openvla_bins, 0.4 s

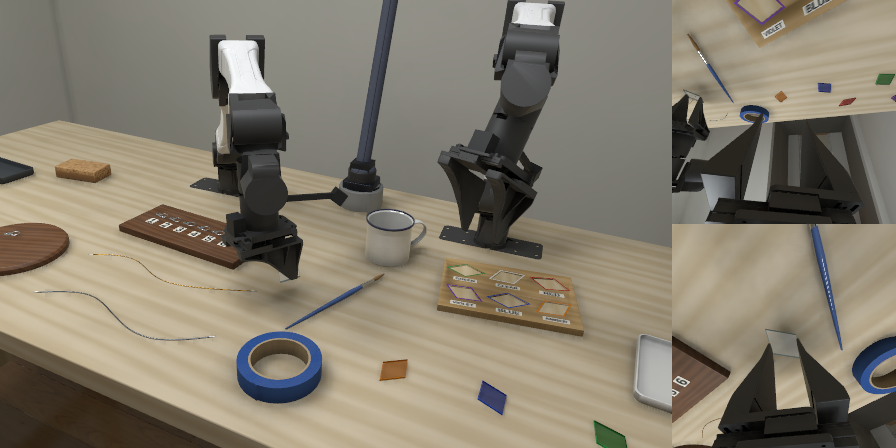R -77 73 877, 1 92 40, 54 34 -77, 32. L 208 7 762, -41 91 4, 61 31 -73, 52. Camera 497, 4 -90 -44

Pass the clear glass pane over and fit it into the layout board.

149 135 87 91 155 101 100 114 124 115 126 146 148 177
